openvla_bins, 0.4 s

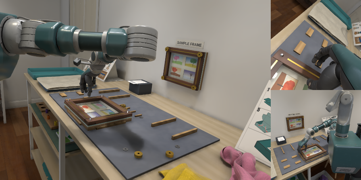R -245 10 999, -10 95 28, -59 -29 75, 40, tips 15 19 124, 24 74 125, 6 74 125, -10 40 66, -22 39 59. Base. Camera 1188, 10 -96 -27

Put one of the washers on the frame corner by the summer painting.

127 127 127 129 128 128 106 128 128 128 128 128 128 128 128 128 128 128 128 128 128 128 120 165 95
